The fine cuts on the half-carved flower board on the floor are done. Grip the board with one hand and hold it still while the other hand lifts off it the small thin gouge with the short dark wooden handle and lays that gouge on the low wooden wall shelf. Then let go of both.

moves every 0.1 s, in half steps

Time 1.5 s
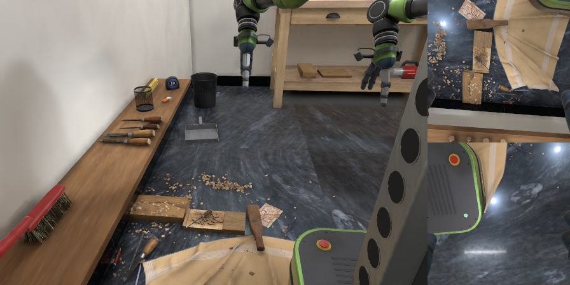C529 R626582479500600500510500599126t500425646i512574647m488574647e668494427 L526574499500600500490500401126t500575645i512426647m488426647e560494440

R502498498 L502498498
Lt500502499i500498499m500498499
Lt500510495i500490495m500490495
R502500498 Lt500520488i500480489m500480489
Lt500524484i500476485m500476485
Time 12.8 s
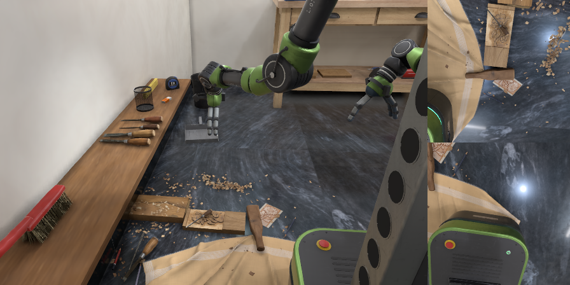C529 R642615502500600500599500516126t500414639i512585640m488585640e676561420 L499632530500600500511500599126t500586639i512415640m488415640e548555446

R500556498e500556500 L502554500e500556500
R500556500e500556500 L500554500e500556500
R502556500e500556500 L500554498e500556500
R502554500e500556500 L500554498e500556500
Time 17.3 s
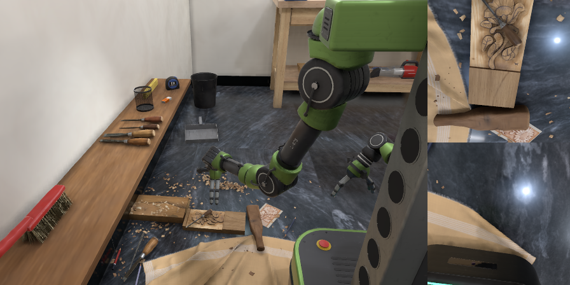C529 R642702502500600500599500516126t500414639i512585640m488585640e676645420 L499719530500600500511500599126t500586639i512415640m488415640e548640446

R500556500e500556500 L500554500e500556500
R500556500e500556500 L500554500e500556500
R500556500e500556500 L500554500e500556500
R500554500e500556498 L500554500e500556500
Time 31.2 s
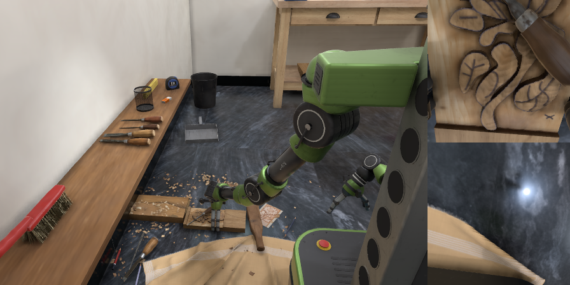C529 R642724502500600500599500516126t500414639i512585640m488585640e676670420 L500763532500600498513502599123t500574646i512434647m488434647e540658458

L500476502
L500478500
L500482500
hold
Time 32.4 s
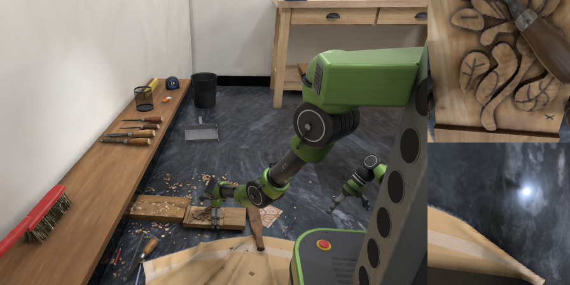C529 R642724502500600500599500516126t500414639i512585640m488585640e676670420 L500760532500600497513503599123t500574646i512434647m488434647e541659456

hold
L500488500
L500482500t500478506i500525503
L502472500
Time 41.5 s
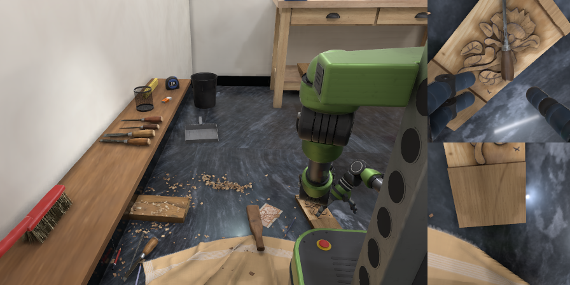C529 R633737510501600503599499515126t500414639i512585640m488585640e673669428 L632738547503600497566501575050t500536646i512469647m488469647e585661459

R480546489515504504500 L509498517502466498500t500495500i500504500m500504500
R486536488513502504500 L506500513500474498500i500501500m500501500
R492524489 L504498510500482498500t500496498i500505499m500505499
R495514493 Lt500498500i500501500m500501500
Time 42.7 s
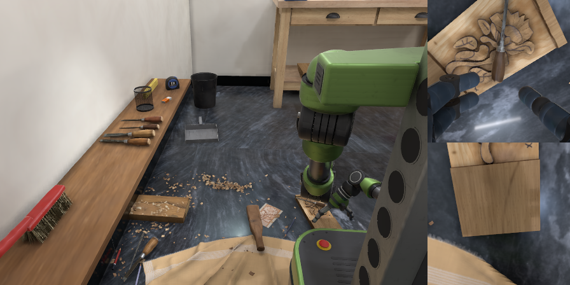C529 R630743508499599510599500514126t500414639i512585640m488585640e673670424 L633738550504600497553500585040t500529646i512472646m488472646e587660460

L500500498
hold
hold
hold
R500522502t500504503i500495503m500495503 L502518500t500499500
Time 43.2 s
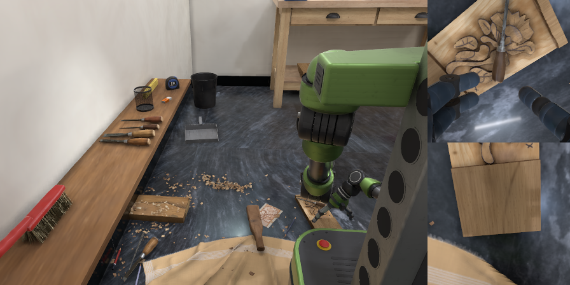C529 R630743508499599510599500514126t500414639i512585640m488585640e673670424 L633739549504600497553500585040t500529646i512472646m488472646e587660460

R501546504 L502538502t500495499i500503500m500503500
R501570506t500501500i500498501m500498501 L502558502t500498500i500502500m500502500
R501578506502502500500t500505503i500494503m500494503 L502564502t500495499i500503500m500503500
R501574506t500501501i500499501m500499501 L500560500t500501500i500500501m500501500
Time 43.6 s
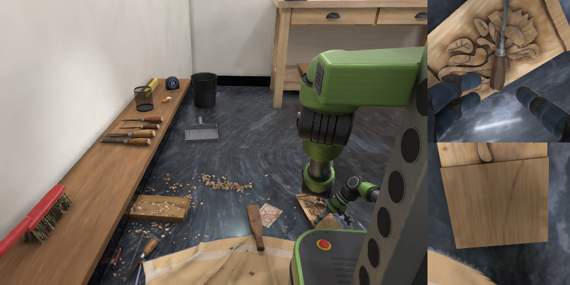C529 R630751509499599510599500514126t500417641i512581642m488581642e672669428 L633745550504600497553500585036t500527645i512474646m488474646e588657464

R501564504t500502502i500497502m500497502 L500552498t500501500m500499500
R501548504t500502501i500498501m500498501 L500538498i500499500m500499500
R500534502t500508503i500493503m500493503 L500528498
Rt500502500i500499500m500499500
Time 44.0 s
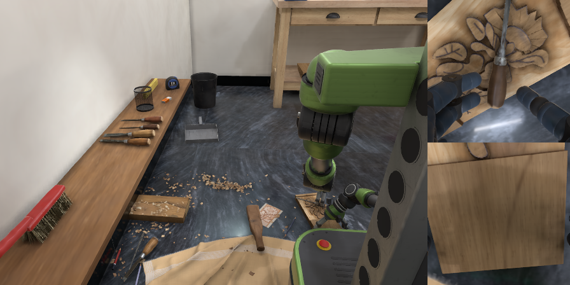C529 R630762510499599511599500513126t500422644i512577645m488577645e671668432 L633754550504600497553500585036t500527645i512474647m488474646e591654469

R500508500t500499500
Rt500497499
Rt500508502i500492502m500492502
Rt500512502i500491502m500491502
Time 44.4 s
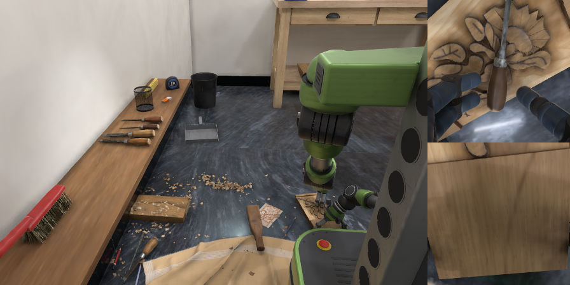C529 R630763510499599511599500513126t500423644i512576645m488576645e670667433 L633755550504600497553500585036t500527645i512474647m488474646e591653470

Ri500491502m500491502
Rt500500501i500493501m500496501
R500498500t500510504i500492503m500492503
Rt500522505i500485504m500484504
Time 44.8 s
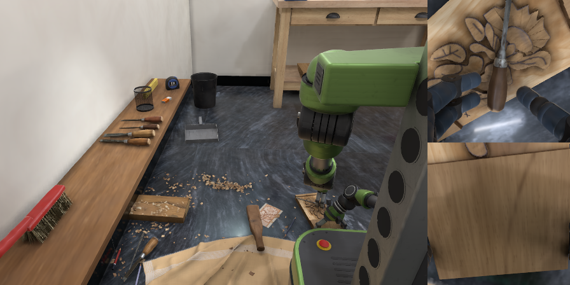C529 R630763510499599511599500513125t500427645i512569646m488570646e671667433 L633755550504600497553500585036t500527645i512474647m488474646e591653470

Rt500532505i500479505m500478505
Ri500478504
Rt500528504i500477504m500477504
Rt500527504m500476504
Ri500476504
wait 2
L502506498
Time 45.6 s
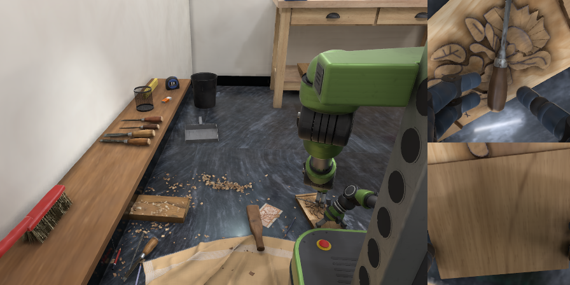C529 R630763510499599511599500513121t500431645i512569646m488569646e670667433 L633755550504600497553500585036t500527645i512474647m488474646e591653470

L504512497t500497500i500503500m500503500
L504514497t500496499i500503499
L502512498t500498500i500503500
Lt500496499i500504499m500503499
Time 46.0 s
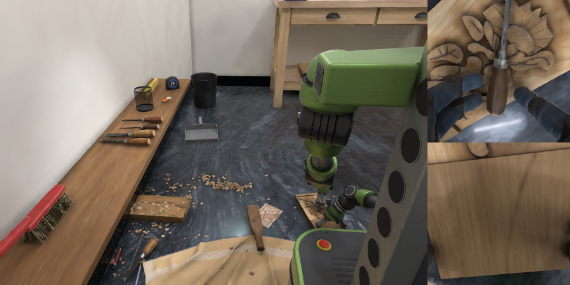C529 R630763510499599511599500513121t500431645i512569646m488569646e670667433 L634757550504600497553500585031t500524645i512476646m488476646e593651472

Lt500491498i500508499m500507499
L499504496m500507498
Lt500490497i500511498m500508498
Lt500491497i500511498m500508498
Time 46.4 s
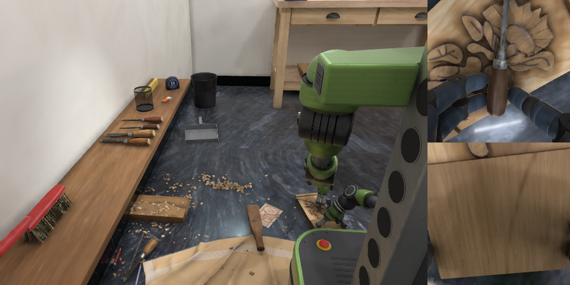C529 R630763510499599511599500513121t500431645i512569646m488569646e670667433 L634757549504600497553501585018t500516643i512481645m488482645e593650473

Lt500491497m500509498
Lm500510497
Li500508498
Li500509498
Lm500510497
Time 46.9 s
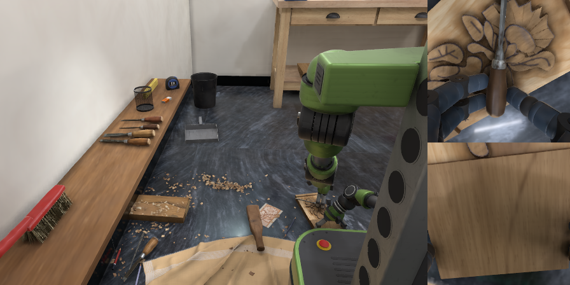C529 R630763510499599511599500513121t500431645i512569646m488569646e670667433 L634757549504600497553501585016t500515643i512482645m488482645e593650473

hold
hold
L502494498
L502484500
L502466502
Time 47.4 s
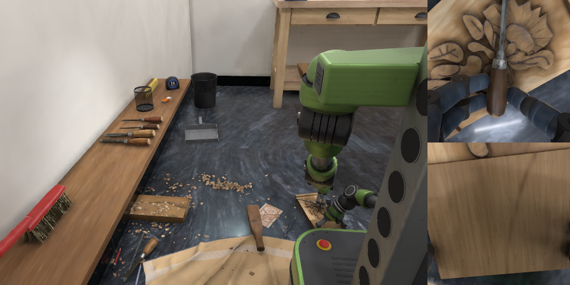C529 R630763510499599511599500513121t500431645i512569646m488569646e670667433 L634756549504600497553500585015t500515643i512483645m488483645e592651472

L498448500
L487426496502500498500t500491497m500510497
L472412491504500497500
L443402488
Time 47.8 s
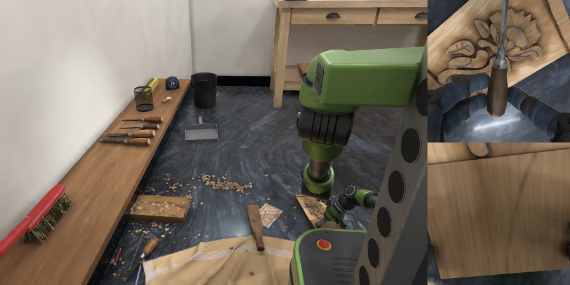C529 R630763510499599511599500513121t500431645i512569646m488569646e670667433 L632745549505600498553499585015t500515643i512483645m488483646e587659462

L419400488504498499500
L402400485506494501500
L397402481506492501500
L395404478506490501500
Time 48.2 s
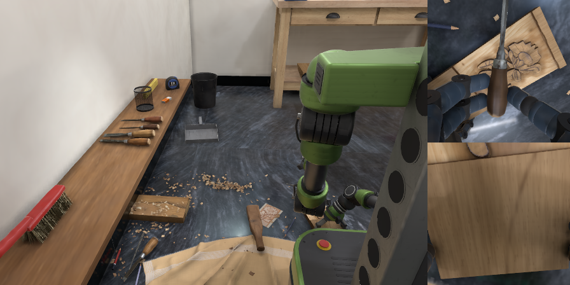C529 R630763510499599511599500513121t500431645i512569646m488569646e670667433 L616728546506600502551495586015t500516643i512483645m488483646e578666450

L395406478506488501500
L392406474505486503500
L392408472505484503500
L393408470505484503500
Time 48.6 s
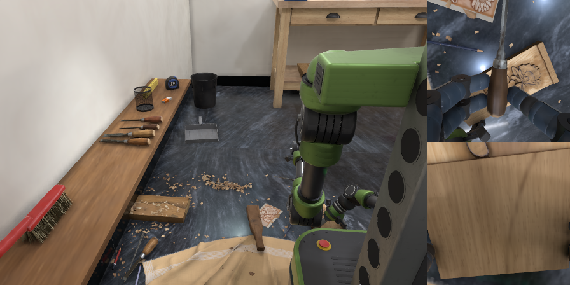C529 R630763510499599511599500513121t500431645i512569646m488569646e670667433 L601715543505600506545493589015t500516643i512483645m488483646e572669440

L393410468507482503500
L393408470507482505500
L393408470507482505500
L393410470505482505500
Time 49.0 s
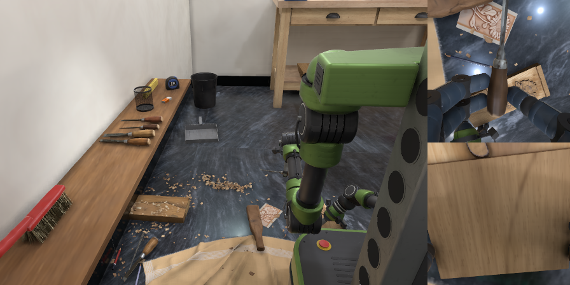C529 R630763510499599511599500513121t500431645i512569646m488569646e670667433 L581698537502599511535489593015t500516643i512483645m488483646e569670433

L391412468507480503500
L390414464505480503500
L390416460505478505500
L390416460505478505500
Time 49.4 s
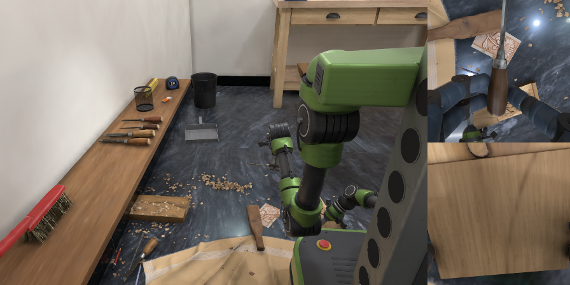C529 R630763510499599511599500513121t500431645i512569646m488569646e670667433 L563684531499599514524486596015t500516643i512483645m488483646e567670431

L390416460507478505500
L390416462507480505500
L390416460507478505500
L389418458505478505500
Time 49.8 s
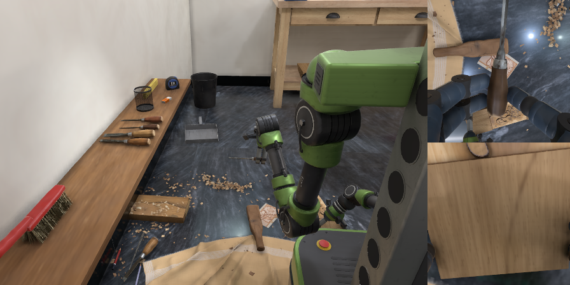C529 R630763510499599511599500513121t500431645i512569646m488569646e670667433 L545670525495598518513483598015t500516643i512483645m488483646e565670431

L389422454505476505500
L386424453505476505500
L386424453505476505500
L389422454505478505500
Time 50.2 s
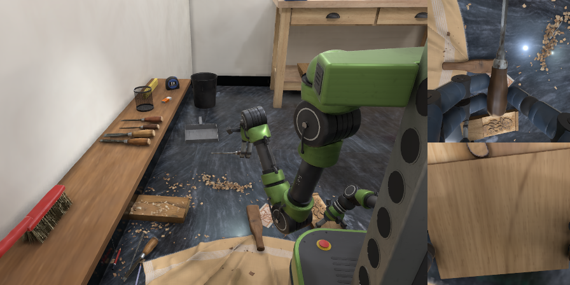C529 R630763510499599511599500513121t500431645i512569646m488569646e670667433 L526658518491597520500479598015t500516643i512483645m488483646e560669435

L389422454505478505500
L386424453505478505500
L384430451505476503500
L384432449505476503500
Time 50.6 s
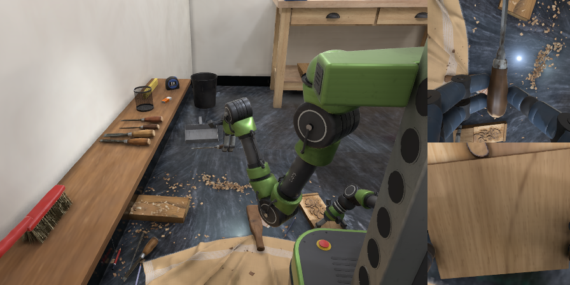C529 R630763510499599511599500513121t500431645i512569646m488569646e670667433 L510647511487597522490477597015t500516643i512483645m488483646e550667442

L386432449505476503500
L388432448505476503500
L388430448505476503500
L385434447503478504500
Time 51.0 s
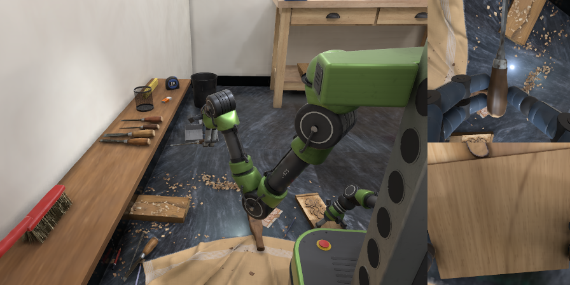C529 R630763510499599511599500513121t500431645i512569646m488569646e670667433 L488635502482596523475473593015t500516643i512483645m488483646e537662446

L383436445502478502500
L381444446500478500500
L379448446499478496500
L377452446497478496500
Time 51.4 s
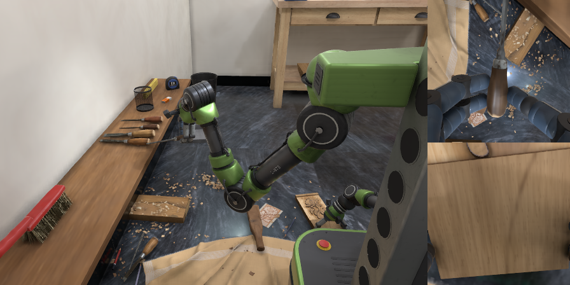C529 R630763510499599511599500513121t500431645i512569646m488569646e670667433 L468626493481596520464474589015t500516643i512483645m488483646e522654447

L377454444497478494500
L375460445495478493500
L372468443494478489500
L371476445491478485500
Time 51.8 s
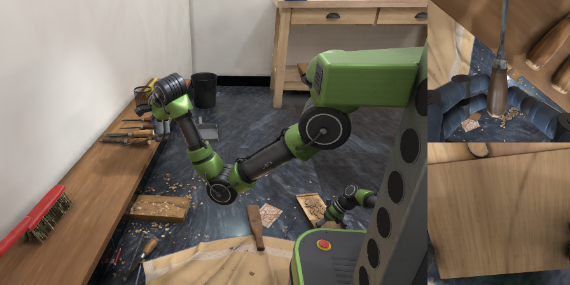C529 R630763510499599511599500513121t500431645i512569646m488569646e670667433 L447620484484598515451479585015t500516643i512483645m488483646e507644445

L369486446489480484500
L369504450486480480500
L374522451484482478500
L389540458486484478500
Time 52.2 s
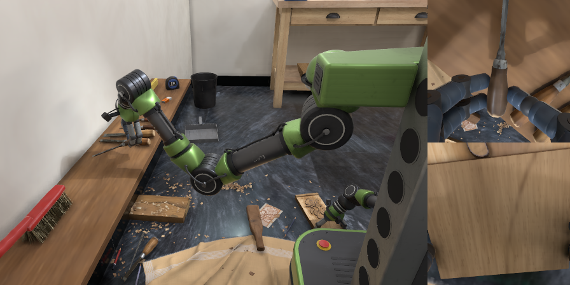C529 R630763510499599511599500513121t500431645i512569646m488569646e670667433 L426621476495600506440492580015t500516643i512483645m488483646e495632442

L411552467487488482500
L444556481492492489500
L474554490
L493538497
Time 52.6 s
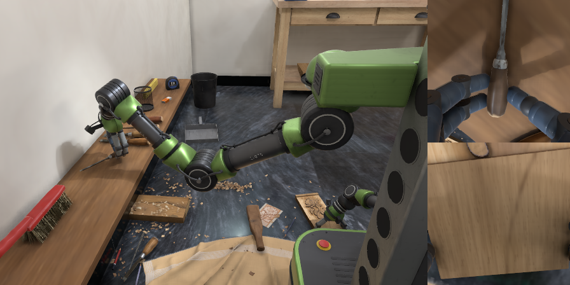C529 R630763510499599511599500513121t500431645i512569646m488569646e670667433 L417630472503600502437500577015t500516643i512483645m488483646e491627440

hold
hold
hold
hold
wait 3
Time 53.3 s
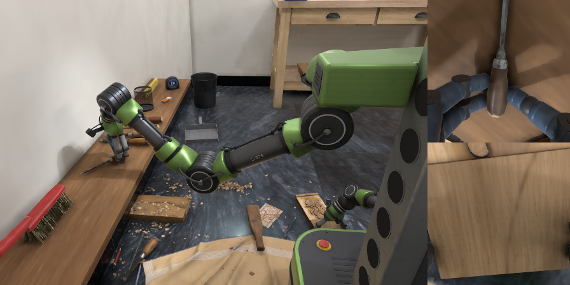C529 R630763510499599511599500513121t500431645i512569646m488569646e670667433 L417632472502600502436500577015t500516643i512483645m488483646e492629440

hold
Rt500526504m500476504 L502500500i500509497
L502504500
L502510500
L502512498
L502514498
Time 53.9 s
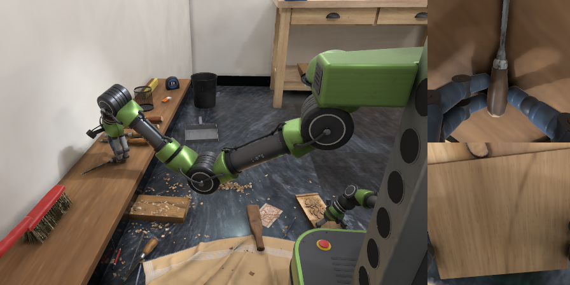C529 R630763510499599511599500513121t500431645i512569646m488569646e670667433 L417633472502600502437500577015t500516643i512484645m488483646e493630440

L502498498
hold
hold
hold
hold
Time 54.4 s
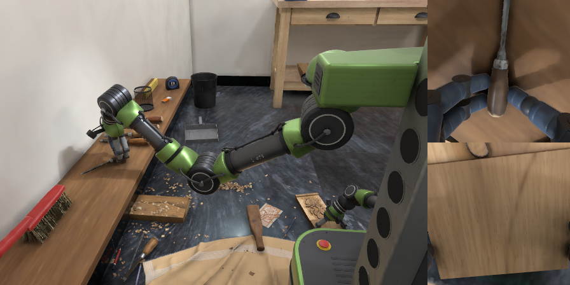C529 R630763510499599511599500513121t500431645i512569646m488569646e670667433 L417633472502600501437500577015t500516644i512484645m488483646e493630440

hold
Lt500491497i500507498m500509497
Lt500496499i500503499m500504499
Lt500501500i500499500m500499500
Lt500502500i500498500m500498500
Lt500503500i500497500m500497500
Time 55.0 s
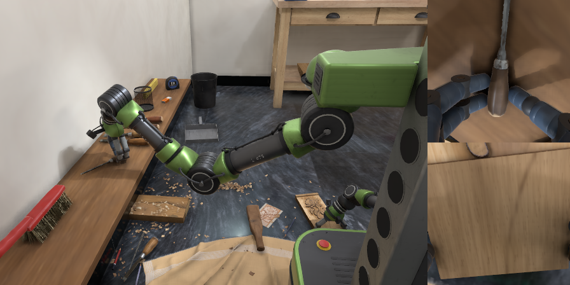C529 R630763510499599511599500513121t500431645i512569646m488569646e670667433 L417633472502600502436500577018t500518644i512483645m488482646e493630440

Lt500503500i500496500m500496500
Lt500503500
Lm500497500
Lt500501500i500498500m500497500
L500486500m500498500
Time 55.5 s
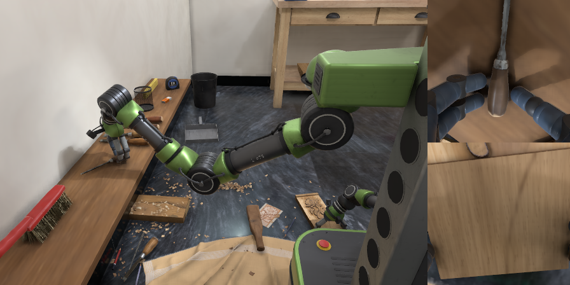C529 R630763510499599511599500513121t500431645i512569646m488569646e670667433 L417633472502600502436500577026t500521644i512479645m488478646e493630440

Rt500522504i500480504m500479504 L500472500t500502500i500496500m500497500
Rt500509502i500492502m500492502 L513454506502504502500t500513501i500488501m500489501
Rt500499500i500501500m500501500 L535442514507510503500t500522501i500480501m500481501
Rt500498500i500502500m500502500 L564434531512518508500t500528501i500474501m500474501
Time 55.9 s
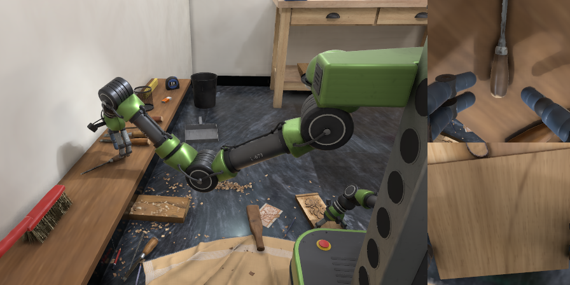C529 R630763510499599511599500513125t500429644i512571646m488571646e670667433 L420626474501600503439498579054t500536645i512465646m488465647e492628440

Rt500498500i500503500m500503500 L587432546517524513500t500529501i500472501m500472500
Rt500497500i500503500m500503500 L605450557519530515500t500528500i500471500m500476500
Rt500493499i500507498m500507498 L616474563519534513500t500524500i500471498m500472498
R500496500t500493499i500504499m500505499 L623500564516536511500t500525494i500472493m500471493
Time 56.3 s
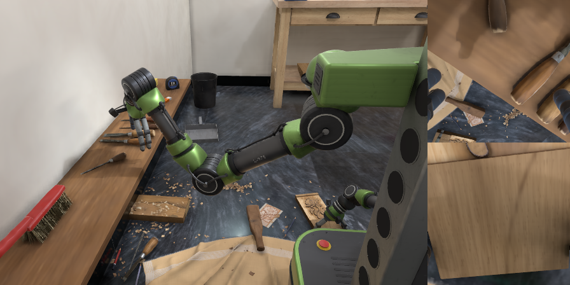C529 R630763510499599511599500513126t500423644i512576645m488577645e670667433 L436619483494599514453485587123t500570646i512429646m488431647e496633443

R500494500t500496499m500502499 L625518566514536510500t500519493m500479493
R500488500 L624532562511536506500i500490495
R500484500i500501499m500500499 L624542560509536505500t500506497
R500478500t500493495i500508495m500508495 L623548556507536503500
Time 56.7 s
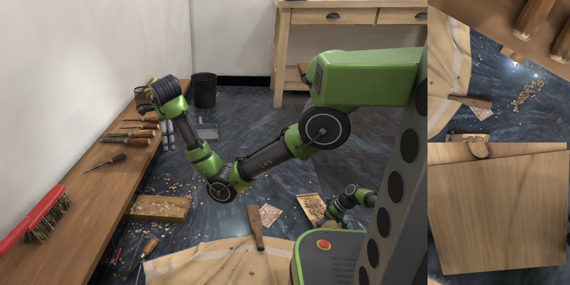C529 R630761510499599511599500513126t500421643i512578644m488577644e671668432 L456624494492597521473478594126t500586639i512415641m488416641e507644446

R500474500 L623552552505536503500
R500470498 L622554550503534504500
R500470500t500498499 L620558548501534504500
R502470498 L620562546500534502500
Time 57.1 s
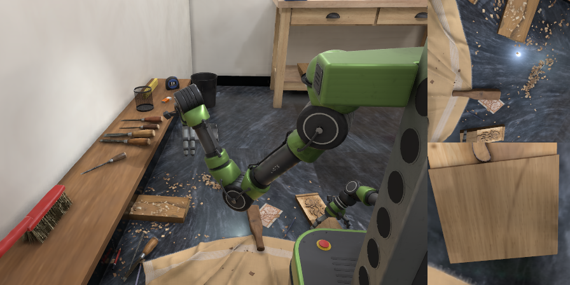C529 R630757510499599511599500513126t500414639i512585640m488585640e671668430 L476633502494597524492476597126t500586639i512415640m488415640e521653447

R502470500 L619564544498534502500
R502470498 L619564542498534502500
R500470498 L619564540498534502500
R500470500 L619566540496534501500
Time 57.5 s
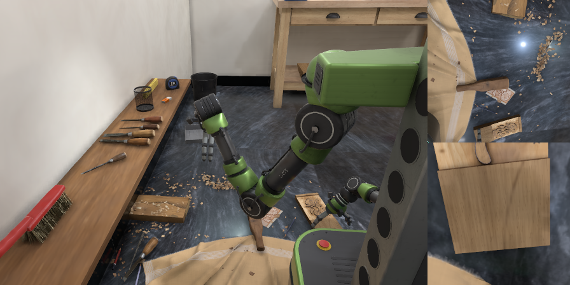C529 R630753510499599511599500513126t500414639i512585640m488585640e672669428 L494643509496597523509477597126t500586639i512415640m488415640e535661446

R498470502 L616568539496534501500
R501470506 L616572539496534499500
R501470508 L616574535496534499500
R505470507498500500500 L616574535496534501500
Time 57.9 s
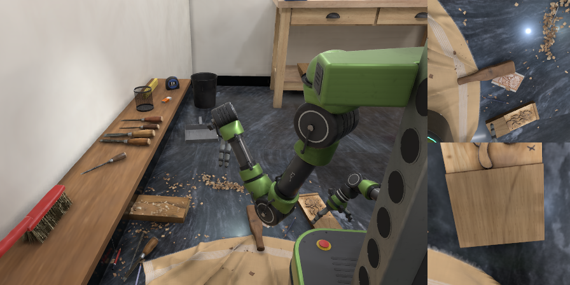C529 R630747510499599511599500513126t500414639i512585640m488585640e672669427 L515656516501598520530480593126t500586639i512415640m488415640e548666442

R507470507 L617572532496534503500
R507470507498500498500 L617570532496534503500
R509472507498498498500 L619568532496534503500
R509472507 L619572528496532501500
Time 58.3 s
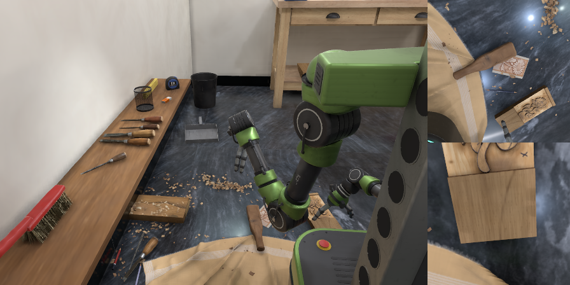C529 R632743511499600509599499513126t500414639i512585640m488585640e673669427 L535668521503598517548483586126t500586639i512415640m488415640e557669438

R510472508 L616576527494532501500
R512472508498500500500 L614576527494532501500
R514474508 L615574531496534503500
R515474505498500498500 L615572533498534502500
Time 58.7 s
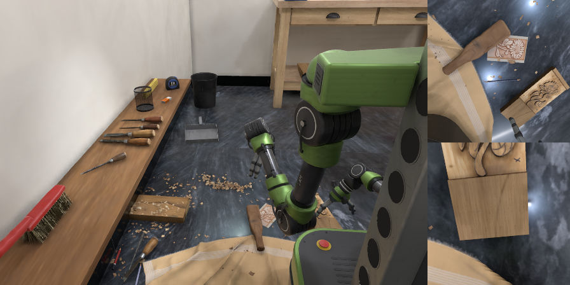C529 R634738513499600509599500513126t500414639i512585640m488585640e673669428 L554681526504599513564487576126t500586639i512415640m488415640e563670434

R517476505 L617574532498534502500
R517476505498500500500 L614576527496532503500
R519478505 L615580521494532503500
R521480502 L612582515494532503500
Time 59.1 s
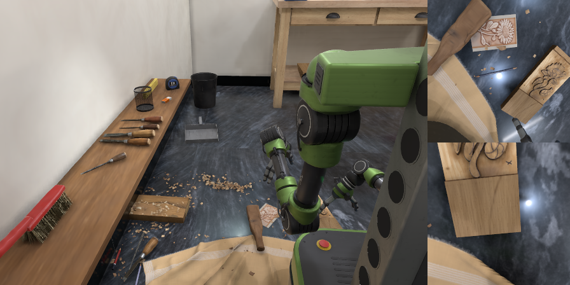C529 R636735513499600508599500514126t500414639i512585640m488585640e673669428 L571693530504599510575490565126t500586639i512415640m488415640e566670433

R523480502 L612584513494532501500
R522480500 L612582513494532501500
R522482500 L613582517496534501500
R524482498 L613582517496534503500
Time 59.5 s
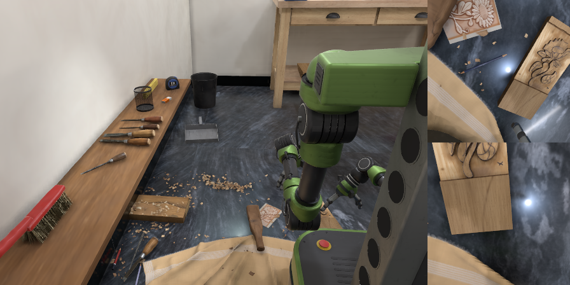C529 R640732514499600508599500513126t500414639i512585640m488585640e674669427 L592709533504600505588494548126t500586639i512415640m488415640e569670436

R526484498502500500500 L613582517497534505500
R526484496 L612584515497532505500
R525486494 L612584515496532503500
R525486494502502502500 L612586511496532503500
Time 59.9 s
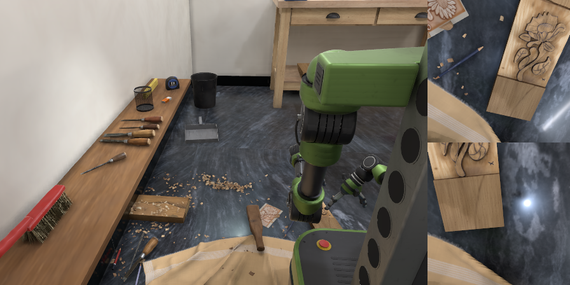C529 R645729513499600508599500513126t500414639i512585640m488585640e675669426 L610723535502600502595498531126t500586639i512415640m488415640e573668444

R525486494 L611584509498534502500
R523488494 L592582506498528502500
R521490492502500500500 L570578506498522502500
R517492493502500500500 L539568503
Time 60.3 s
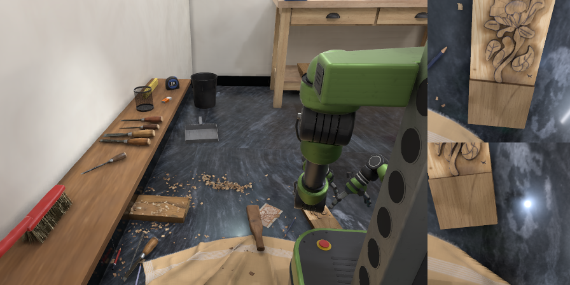C529 R648727512498600510599500513126t500414639i512585640m488585640e676670423 L625737536500600500599500515126t500586639i512415640m488415640e579664453

R511494494 L519554503500506500500
L506534501
R504498499
R502498500
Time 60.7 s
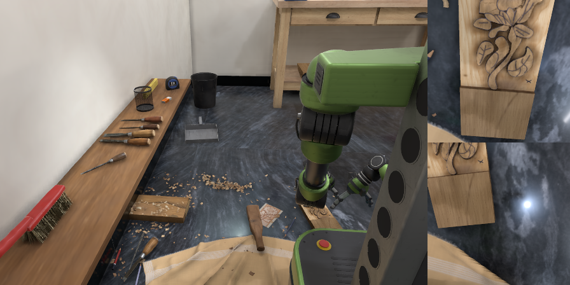C529 R650727511498599510599500513126t500414639i512585640m488585640e677670422 L627743537500600500599500514126t500586639i512415640m488415640e581663456

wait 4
L498500500
hold
hold
hold
L502522498t500497502i500503501m500503501
